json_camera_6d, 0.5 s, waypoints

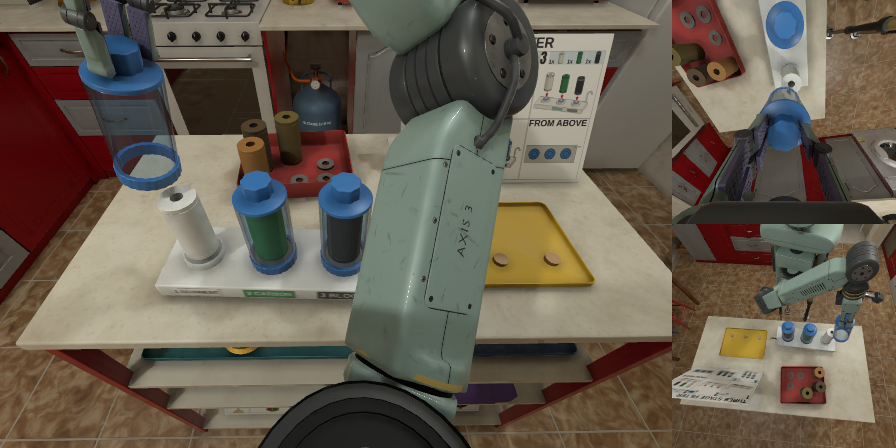R -218 -177 307, -25 60 76, -18 74 -65, 40. Base. Head 13 48. Camera 472, 0 -67 -74
{"arm": {"position": [-0.218, -0.177, 0.307], "rotation": [0.952, 0.297, 0.080, -0.176, 0.739, -0.650], "gripper": 0.040}, "base": [0.000, 0.000, 0.000], "head": [0.221, 0.838]}

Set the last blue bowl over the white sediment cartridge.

{"arm": {"position": [-0.185, -0.156, 0.297], "rotation": [0.968, 0.188, 0.165, -0.039, 0.766, -0.642], "gripper": 0.030}, "base": [0.000, 0.000, 0.000], "head": [0.218, 0.836]}
